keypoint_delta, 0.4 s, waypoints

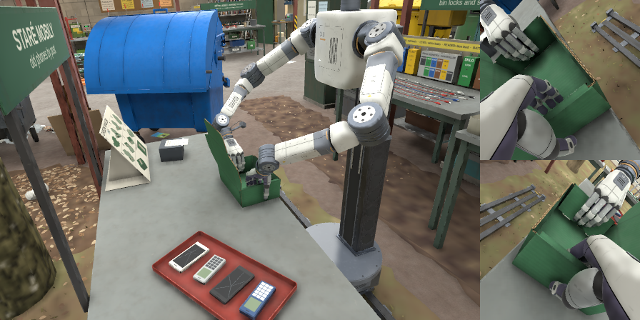R -46 668 1255, 6 99 -12, 44 -14 -89, 3, tips 16 40 123, 22 59 125, 4 59 125, -12 57 123, -27 58 109. L 46 662 1037, 0 100 -1, 32 -1 -95, 54, tips 16 -19 124, 21 -88 125, 4 -87 125, -13 -83 121, -28 -75 109. Base. Camera 1499, -3 45 89, 100 6 0

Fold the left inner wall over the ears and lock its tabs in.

R500500500501499496497500504t502533482i498479490m500494498r501494498l500498499 L501508501497496490509504483t499496500i500501500m500500500r500500500l500504500 B500500500
